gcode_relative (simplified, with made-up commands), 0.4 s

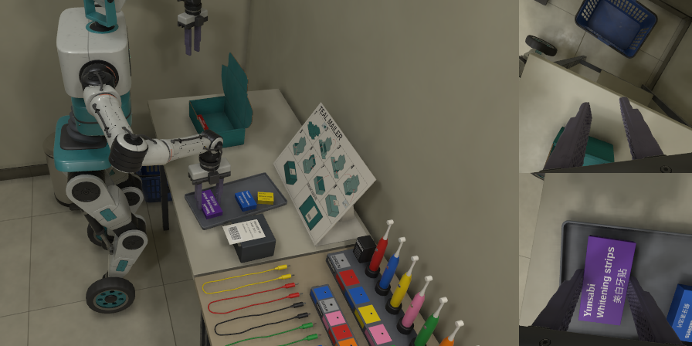R 361 -396 821, 0 0 -100, 98 20 0, 58. L 409 323 1011, 0 0 -100, 78 62 0, 39. Base. Camera 138 -1569 1997, 24 72 -65, 97 -24 9

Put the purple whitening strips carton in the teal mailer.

T1 G91 G1 X0.1 Y0.1 Z32.2 A0.0 B0.0 C0.0 S54.5
